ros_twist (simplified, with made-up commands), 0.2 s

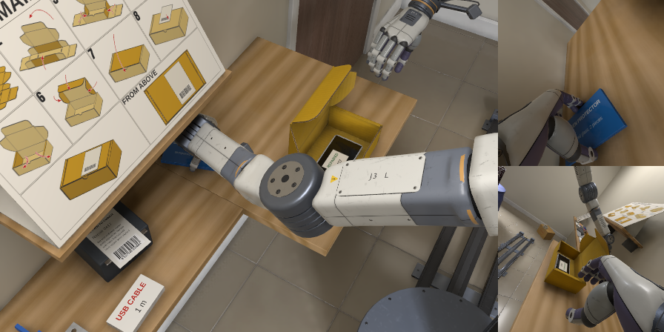R 394 -264 953, 7 37 -93, 18 91 37, 60, tips 15 9 124, 21 84 126, 4 85 126, -12 85 121, -27 87 110. L 695 84 835, 26 7 -96, -35 94 -3, 80, tips 14 0 124, 24 -100 126, 6 -91 125, -10 -40 65, -21 -40 58. Base. Camera 176 699 1809, 32 -52 -79, -85 -53 0

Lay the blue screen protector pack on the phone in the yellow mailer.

right_twist: {linear: {x: 0.000, y: 0.000, z: 0.000}, angular: {x: 0.00, y: 0.00, z: 0.00}}
right_gripper: {position: 0.060}
right_thumb: {thumb_x: 0.000, thumb_y: 0.000, thumb_z: 0.000}
right_index: {index_x: 0.000, index_y: 0.000, index_z: 0.000}
right_middle: {middle_x: 0.000, middle_y: 0.000, middle_z: 0.000}
right_ring: {ring_x: 0.000, ring_y: 0.000, ring_z: 0.000}
right_little: {little_x: 0.000, little_y: 0.000, little_z: 0.000}
left_twist: {linear: {x: 0.000, y: 0.000, z: 0.000}, angular: {x: 0.00, y: 0.00, z: 0.00}}
left_gripper: {position: 0.058}
left_thumb: {thumb_x: 0.000, thumb_y: -0.015, thumb_z: -0.002}
left_index: {index_x: 0.000, index_y: 0.008, index_z: 0.000}
left_middle: {middle_x: 0.000, middle_y: 0.009, middle_z: -0.003}
left_ring: {ring_x: 0.000, ring_y: 0.000, ring_z: -0.006}
left_little: {little_x: 0.005, little_y: 0.000, little_z: -0.006}
cmd_vel: {linear: {x: 0.000, y: 0.000}, angular: {z: 0.00}}
